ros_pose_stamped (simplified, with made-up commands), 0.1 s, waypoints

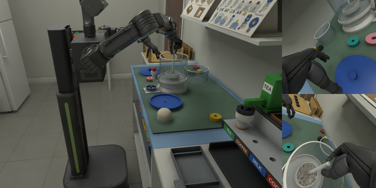R 545 35 258, 0 0 -100, 80 60 0, 12, tips 13 22 105, 13 57 106, 6 36 62, -9 33 56, -18 33 50. L 477 382 130, 0 0 -100, -85 53 0, 78, tips 12 5 104, 20 -86 106, 5 -86 106, -9 -34 55, -18 -33 50. Base. Camera 173 -1239 603, 12 89 -43, 99 -13 -1
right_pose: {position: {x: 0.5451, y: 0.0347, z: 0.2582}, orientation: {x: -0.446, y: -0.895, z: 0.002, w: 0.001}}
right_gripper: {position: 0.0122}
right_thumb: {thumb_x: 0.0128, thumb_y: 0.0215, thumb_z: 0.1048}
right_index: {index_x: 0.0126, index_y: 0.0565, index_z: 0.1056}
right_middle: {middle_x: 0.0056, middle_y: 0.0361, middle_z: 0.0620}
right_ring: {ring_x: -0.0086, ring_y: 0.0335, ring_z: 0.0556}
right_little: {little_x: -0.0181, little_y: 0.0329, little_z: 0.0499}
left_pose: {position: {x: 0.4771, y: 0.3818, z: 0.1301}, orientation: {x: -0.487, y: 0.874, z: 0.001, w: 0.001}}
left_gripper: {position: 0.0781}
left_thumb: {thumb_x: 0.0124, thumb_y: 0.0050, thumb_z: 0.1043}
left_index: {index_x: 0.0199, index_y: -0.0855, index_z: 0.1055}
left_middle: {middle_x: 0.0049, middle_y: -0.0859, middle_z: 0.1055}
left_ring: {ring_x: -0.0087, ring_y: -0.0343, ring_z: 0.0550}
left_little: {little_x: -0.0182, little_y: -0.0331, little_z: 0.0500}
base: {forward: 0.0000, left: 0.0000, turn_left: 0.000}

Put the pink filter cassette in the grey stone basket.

right_pose: {position: {x: 0.5447, y: 0.0319, z: 0.2757}, orientation: {x: -0.446, y: -0.895, z: 0.001, w: 0.001}}
right_gripper: {position: 0.0129}
right_thumb: {thumb_x: 0.0130, thumb_y: 0.0213, thumb_z: 0.1049}
right_index: {index_x: 0.0124, index_y: 0.0563, index_z: 0.1056}
right_middle: {middle_x: 0.0055, middle_y: 0.0362, middle_z: 0.0624}
right_ring: {ring_x: -0.0086, ring_y: 0.0333, ring_z: 0.0556}
right_little: {little_x: -0.0174, little_y: 0.0330, little_z: 0.0493}
left_pose: {position: {x: 0.4723, y: 0.3630, z: 0.1222}, orientation: {x: -0.487, y: 0.874, z: 0.002, w: 0.003}}
left_gripper: {position: 0.0721}
left_thumb: {thumb_x: 0.0123, thumb_y: 0.0032, thumb_z: 0.1043}
left_index: {index_x: 0.0200, index_y: -0.0838, index_z: 0.1054}
left_middle: {middle_x: 0.0049, middle_y: -0.0845, middle_z: 0.1055}
left_ring: {ring_x: -0.0087, ring_y: -0.0343, ring_z: 0.0552}
left_little: {little_x: -0.0180, little_y: -0.0331, little_z: 0.0501}
base: {forward: -0.0001, left: 0.0001, turn_left: 0.000}
